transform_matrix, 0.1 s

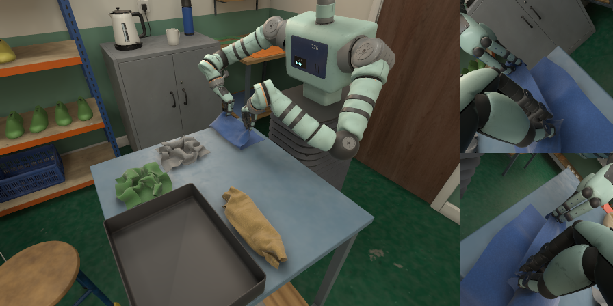R 413 -115 57, -4 0 -100, -6 100 0, 0, tips 13 31 105, 18 41 105, 2 41 105. L 403 21 58, -4 -1 -100, -7 100 -1, 0, tips 13 -29 105, 18 -40 105, 6 -41 106. Base. Camera 912 711 576, -42 -68 -60, -85 53 -1
right matrix: -0.997 -0.062 -0.045 0.413 -0.062 0.998 -0.002 -0.115 0.045 0.001 -0.999 0.057; gripper: 0.000; thumb: 0.013 0.031 0.105; index: 0.018 0.041 0.105; middle: 0.002 0.041 0.105
left matrix: -0.997 -0.072 -0.040 0.403 -0.071 0.997 -0.010 0.021 0.041 -0.007 -0.999 0.058; gripper: 0.000; thumb: 0.013 -0.029 0.105; index: 0.018 -0.040 0.105; middle: 0.006 -0.041 0.106
base: 0.000 0.000 0.000

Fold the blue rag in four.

right matrix: -0.997 -0.081 -0.006 0.399 -0.081 0.997 -0.001 -0.117 0.007 -0.001 -1.000 0.047; thumb: 0.016 0.060 0.091; index: 0.015 0.022 0.095; middle: 0.004 0.032 0.100
left matrix: -0.997 -0.080 -0.007 0.387 -0.080 0.997 -0.001 0.018 0.007 0.000 -1.000 0.047; thumb: 0.015 -0.053 0.096; index: 0.016 -0.026 0.098; middle: 0.004 -0.032 0.101
